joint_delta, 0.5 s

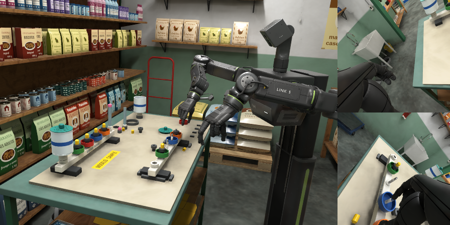R joints 106 46 -111 125 60 -50 47, 470 -77 162, 10 -7 -99, 72 69 2, 28, tips 13 11 105, 13 67 105, 5 36 63, -9 34 55, -18 33 50. L joints 126 76 -115 104 77 -68 41, 528 410 265, 0 0 -100, -98 -21 0, 69, tips 13 2 105, 20 -80 105, 5 -80 105, -8 -33 55, -18 -33 50. Torso joints 751. Base. Camera 874 1226 598, -23 -93 -28, -97 22 5

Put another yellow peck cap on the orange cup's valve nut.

R388451434494237493513491t500506499i500491500m500500499r500500500l500500500 L500501500501499500500499t500499500i500500500m500500500r500499499l500500500 B500500500
